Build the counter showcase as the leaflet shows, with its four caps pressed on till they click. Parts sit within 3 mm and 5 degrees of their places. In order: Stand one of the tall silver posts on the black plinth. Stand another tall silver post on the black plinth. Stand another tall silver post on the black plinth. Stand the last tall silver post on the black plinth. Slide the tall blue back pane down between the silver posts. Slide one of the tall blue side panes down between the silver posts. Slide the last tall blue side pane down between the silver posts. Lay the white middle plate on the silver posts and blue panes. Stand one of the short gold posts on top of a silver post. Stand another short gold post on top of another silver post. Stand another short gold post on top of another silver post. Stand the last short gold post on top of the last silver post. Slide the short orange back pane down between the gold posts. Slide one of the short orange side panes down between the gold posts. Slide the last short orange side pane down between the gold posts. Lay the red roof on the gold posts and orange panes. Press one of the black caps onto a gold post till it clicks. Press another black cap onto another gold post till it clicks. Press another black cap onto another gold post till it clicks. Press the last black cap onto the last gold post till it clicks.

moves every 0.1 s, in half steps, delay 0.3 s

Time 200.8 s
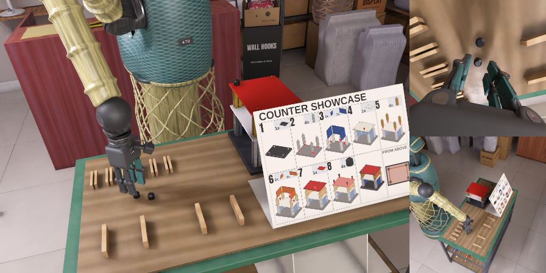C534 R435663434501600500463500407035e394506487

R502532500
R500520502
hold
hold
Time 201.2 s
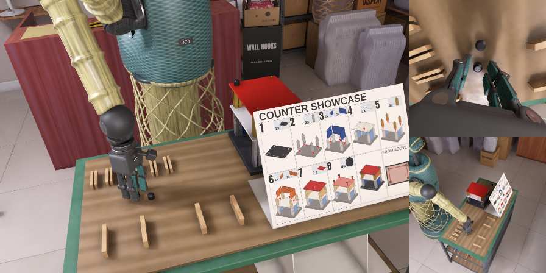C534 R436668434501600500464500407035e397509484

R502498500500500500472
hold
hold
hold
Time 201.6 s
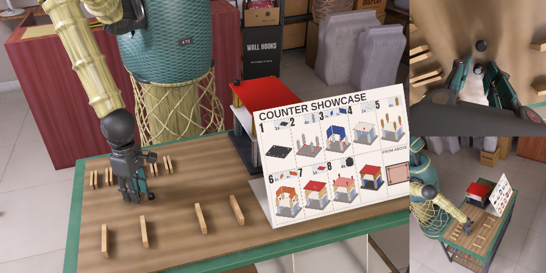C534 R436671434501600500464500407035e398511483

R500496502
R500476502
R500456500
R502440502
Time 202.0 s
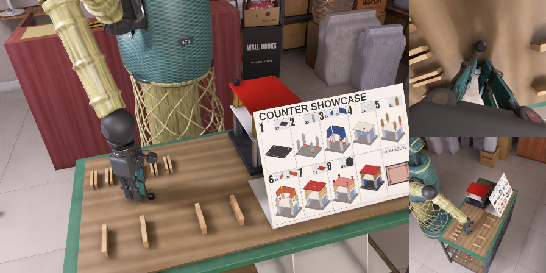C534 R436671434501600500464500407015e398511483

R508432503e480462531
R523432506e490462531
R543436510e509464530
R564442516e530468526
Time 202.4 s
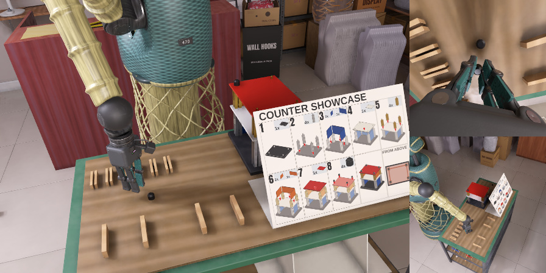C534 R436661435501600500464500407015e395506487

R581450523e543472522
R591456525e549476519
R591458525e550478517
R589458525e548480517
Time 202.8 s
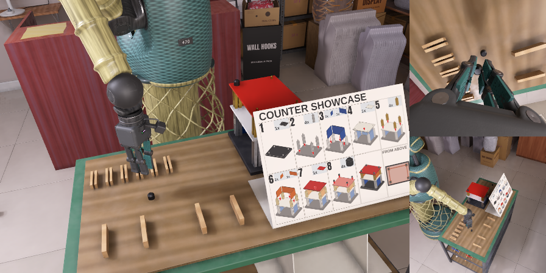C534 R447647437500600500464500407015e397497494

R589458525
R591458525
R591458525
R591458523
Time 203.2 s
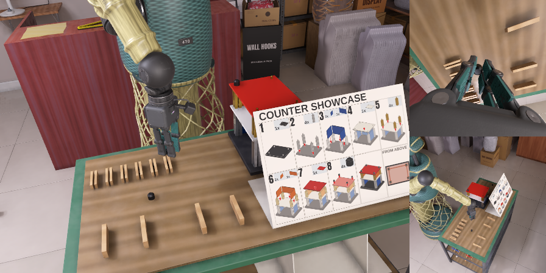C534 R466638443500600500464500407015e408492499

R591458523
R591458525
R591458525
R591456523
